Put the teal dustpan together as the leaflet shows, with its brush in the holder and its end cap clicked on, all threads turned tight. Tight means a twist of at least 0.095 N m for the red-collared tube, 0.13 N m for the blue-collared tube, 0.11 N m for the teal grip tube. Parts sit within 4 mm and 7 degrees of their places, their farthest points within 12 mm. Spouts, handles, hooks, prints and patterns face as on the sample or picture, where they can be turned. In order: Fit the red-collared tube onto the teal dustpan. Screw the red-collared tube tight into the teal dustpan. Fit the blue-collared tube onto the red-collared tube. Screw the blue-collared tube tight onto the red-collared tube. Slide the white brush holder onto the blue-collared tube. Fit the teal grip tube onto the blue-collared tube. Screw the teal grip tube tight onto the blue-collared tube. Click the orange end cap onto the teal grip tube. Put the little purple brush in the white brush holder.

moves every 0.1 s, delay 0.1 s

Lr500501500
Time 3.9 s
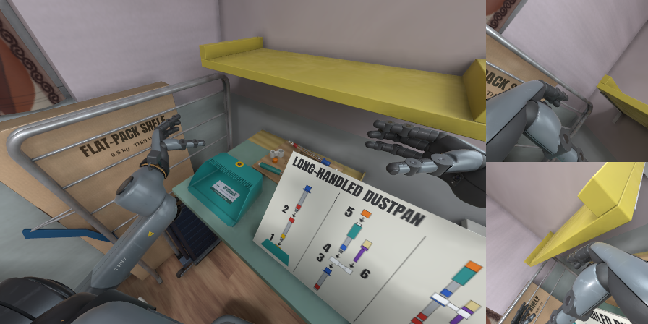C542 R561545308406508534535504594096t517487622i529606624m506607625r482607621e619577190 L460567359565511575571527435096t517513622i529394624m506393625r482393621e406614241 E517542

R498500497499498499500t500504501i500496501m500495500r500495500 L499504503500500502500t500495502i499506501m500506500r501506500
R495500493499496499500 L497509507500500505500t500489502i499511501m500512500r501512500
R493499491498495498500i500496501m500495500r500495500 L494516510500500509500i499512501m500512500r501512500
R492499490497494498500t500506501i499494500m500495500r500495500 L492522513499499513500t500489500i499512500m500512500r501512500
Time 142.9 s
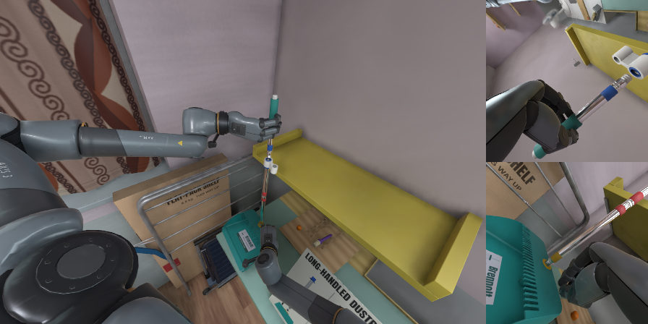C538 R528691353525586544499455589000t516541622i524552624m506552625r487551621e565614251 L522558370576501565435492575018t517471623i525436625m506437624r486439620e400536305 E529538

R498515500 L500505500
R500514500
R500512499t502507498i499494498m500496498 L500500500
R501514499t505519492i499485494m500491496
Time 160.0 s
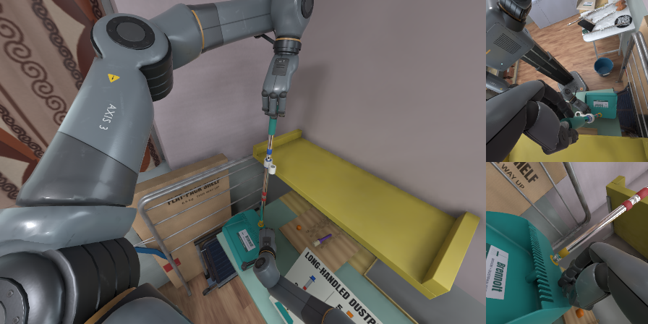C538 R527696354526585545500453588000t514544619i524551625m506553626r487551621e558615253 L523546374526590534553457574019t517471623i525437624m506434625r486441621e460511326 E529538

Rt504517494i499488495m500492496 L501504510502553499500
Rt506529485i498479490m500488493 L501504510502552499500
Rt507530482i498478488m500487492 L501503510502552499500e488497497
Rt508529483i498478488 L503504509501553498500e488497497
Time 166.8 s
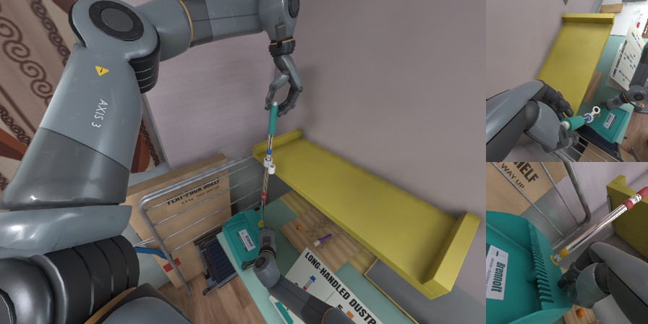C538 R527696354526585545500453588000t513549618i524549624m506555627r487551621e558615253 L524547374456590498410456495023t517473624i525434625m506434625r486435621e458507323 E529538

Lt502479493i499510496m500507497
Rt509526484m500483491 L501502505499501501500t504468487i499516494m500510496
L501502503499518501500t504470488m500511496
Rt508524485i499482490 L501502501500539500500t504468487i499518494m500513495
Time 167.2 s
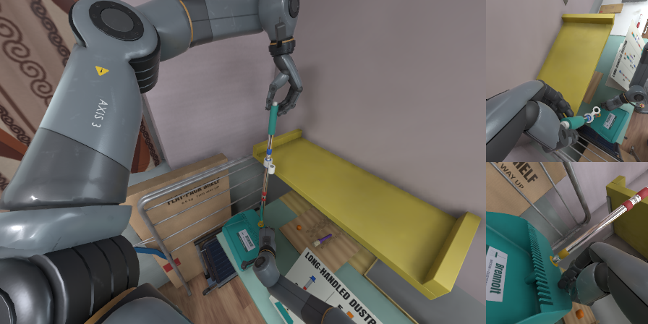C538 R527696354526585545500453588000t513551618i524547623m506556627r487551621e558614253 L524547374456590499410456499020t517470623i525435624m506433625r486440621e459508323 E529538

Rt507518490i499486493m500486493 L500503501500549501500t504465484i498520492m500515494
Rt505511494i499490496m500488494 L499502502500551502500t505462481i498522491m500516493
Rt504505497i500495498m500491496 L499503502500552502500
Rt503497500i500499500m500493497 L499503502500552502500e507501500
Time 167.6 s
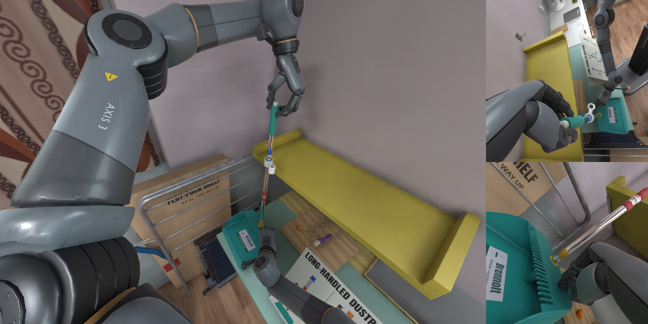C538 R527696354526585545500453588000t513550619i524548624m506556627r487551621e558615253 L524547374468590529432457559019t516469623i525435624m506432625r486441621e461511326 E529538

Rt502492502i500502501m500496498 L498502503500552502500
Ri500502501m500497499 L498502505501553501500
L498503506501552501500
L498502505502552501500
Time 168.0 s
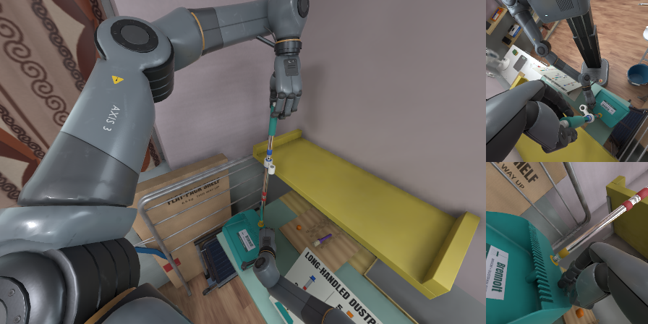C538 R527696354526585545500453588000t513546619i524549624m506554626r487551621e558615253 L523547373499591542494458590019t516469623i525435624m506432625r486441621e462512326 E529538

Rt501495501 L499502506502552501500
Ri500503500 L499502507502552500500e495494496
L499502508502552500500
L499502508502552499500
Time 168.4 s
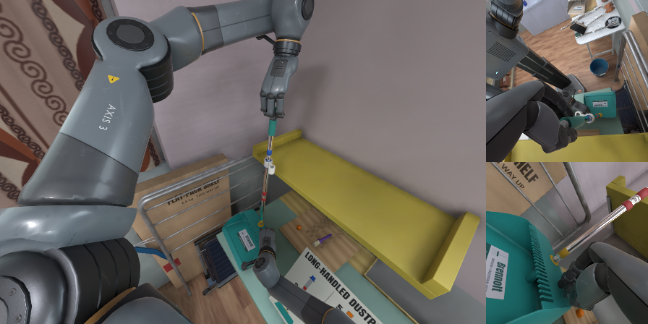C538 R527696354526585545500453588000t513544619i524550624m506553626r487551621e559615253 L523547373529591531560458568019t516469623i525435624m506432625r486441621e460510325 E529538

Ri500502501 L500502509502552499500
Rt502508498i500494499m500495498 L501502509502552498500
Rt505523490i499486494m500490495 L501502509501553498500
Rt507533482i498480488m500487492 L502502509501553498500e486498498
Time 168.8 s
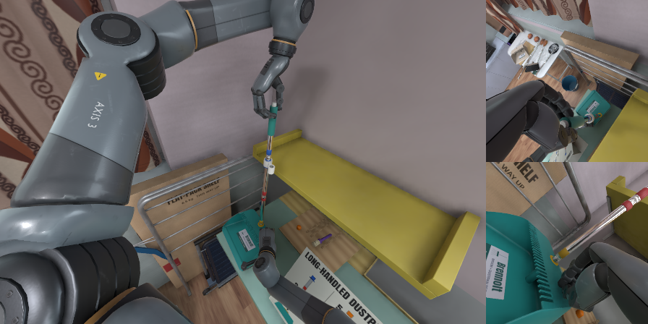C538 R527696354526585545499453588000t513543619i524550624m506553626r487551621e559615253 L523547374542591506590458514019t516469623i525435624m506432625r486441621e457510325 E529538

Ri498480488 L503502509500552497500e487499499
L503502508500552497500e487502500
Rt508526484m500484491 L503502507500552497500e488504502
Rt509526484 L504502506499552497500e490505503
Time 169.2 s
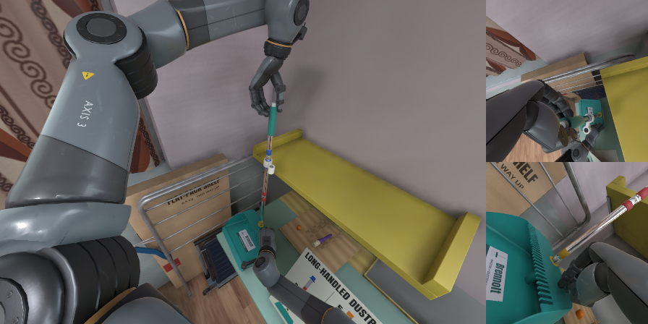C538 R527696354526585545500453588000t512551618i524548623m506556627r487551621e558614253 L523547374530591471567458439019t516469623i525435624m506432625r486441621e453510325 E529538

R504514498 L505502506499553497500
Rt508521488i499484492m500485492 L505502506499553497500
Rt506515492i499488495m500487494 L505502505498552498500
Rt505508496i499492497m500489495 L505502504497551499500
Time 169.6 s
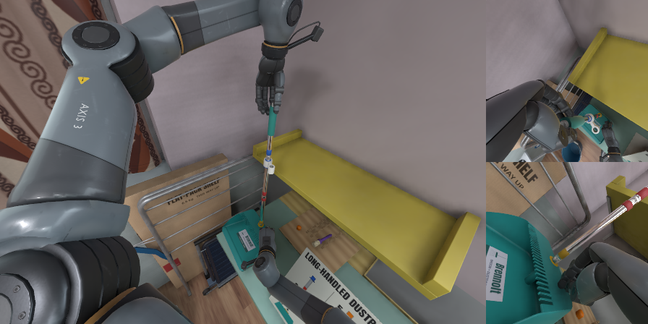C538 R527696354526585546500453588000t513551618i524548623m506556627r487551621e558614253 L523547374505591458513458410019t516469623i525435624m506432625r486441621e451513326 E529538

Rt503501499i500496499m500492497 L503502504498535499500
R504513500t502494501i500501500m500495498 Lt506465483
Rt502493502i500502501m500496499 L500502504497502500500t505471488i498518493m500515494
Rm500497499 Lt505473489i499518494
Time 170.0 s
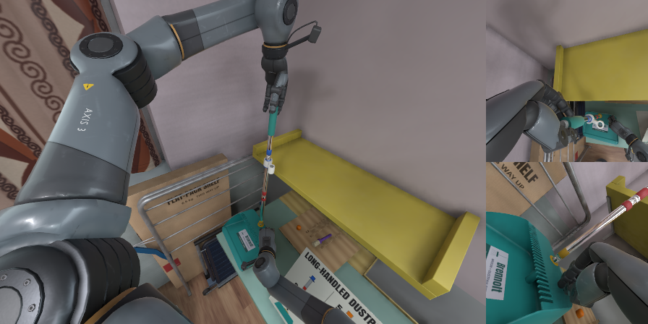C538 R527696354525585545500453588000t513547619i524549624m506554626r487551621e558615253 L524547374484591461467458415019t516469623i525435624m506432625r486441621e450515328 E529538

Ri500502501 Lt504474490i499517495m500514495
Rt501496501 Lt503478492i499514496m500512496
Rt501496501m500498499 L501502505498501500500t501490497i500506498m500505498
Rt501496501i500503501 Lt500500499i500500499m500499500
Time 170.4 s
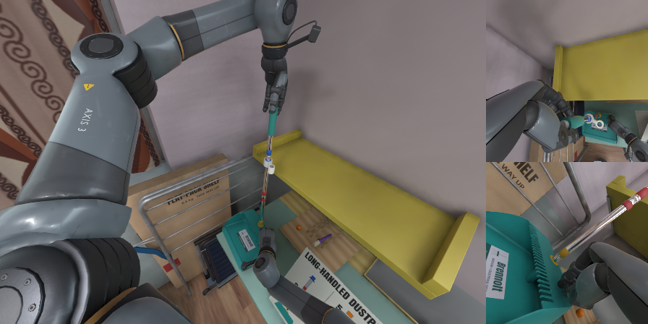C538 R527696354525585545500453588000t513545619i524549625m506554626r487551621e558615253 L524547374484591461467458416020t517470623i525435625m506432625r486441621e450515328 E529538

Lt500501500i500499500r500499500
Rt503507497i500496498m500495497 L501502505498498501500t500501500i500499500m500498500r500497500
Rt505522490i499487493m500490494 L500502506498481501500t500502500i500498500m500497500r500496500
Rt507531482i498480488m500487492 L498503506499460500500t500504500i500496500m500495500r499494500e499492495
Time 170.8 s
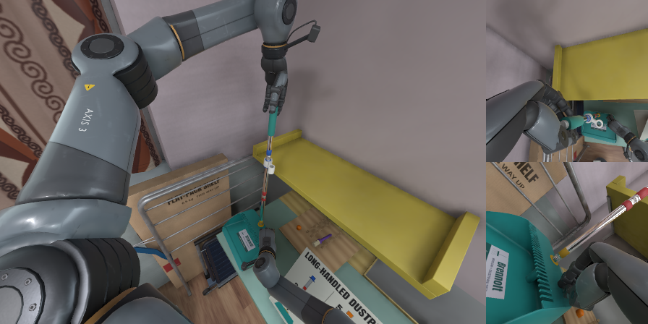C538 R527696354526585545500453588000t513546619i524550625m506553626r487551621e558615253 L524547374486590459471457415024t516472623i525432625m506431625r486439621e451515328 E529538

Rt508529483m500486492 L497503505499450500500t500510500i501490500m500492500r499487500e498490494
Rt508527484 L497502504499448500500i501493500m500495500e501492495
L498501503500447500500i500497500m500499499
L499502502500448501500t500502500
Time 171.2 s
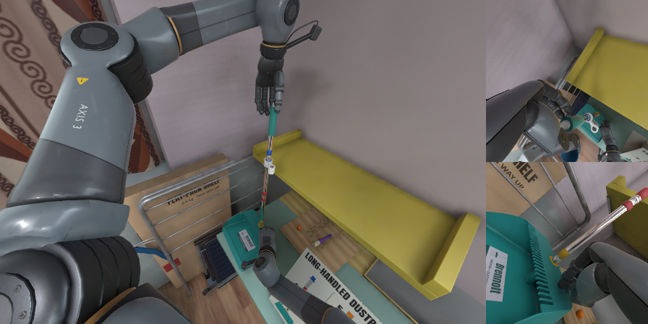C538 R527696354526585545500453588000t512551618i523547623m506556627r487551621e559615253 L523547374518590460536456418041t516481623i526424625m506423625r485426621e451511325 E529538

Rt509525485i499482490m500483491 L500502502499448501500i500501500m500501500r500499500
Rt508521488i499485492m500485492 L500502502499447501500
Rt506515493i499489495m500487494 L500502502500447501500
Rt505508496i499493497m500489495 L501502501500448500500e509496498
